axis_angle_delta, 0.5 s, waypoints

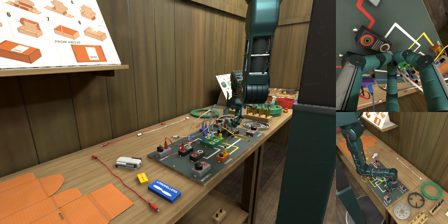R 229 -163 71, -11 50 -86, -15 85 51, 5, tips 0 -9 149, 10 6 150, -10 6 151. Base. Camera -172 689 396, 69 -68 -27, -71 -71 -3

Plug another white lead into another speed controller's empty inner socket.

position: 0.1 0.0 -0.7; rotation: -0.83 -0.51 0.21 0.1; gripper: 3.1; thumb: 0.0 2.1 -1.4; index: -3.8 -1.7 -3.4; middle: 3.9 -1.9 -3.7
base: 0.0 0.0 0.0
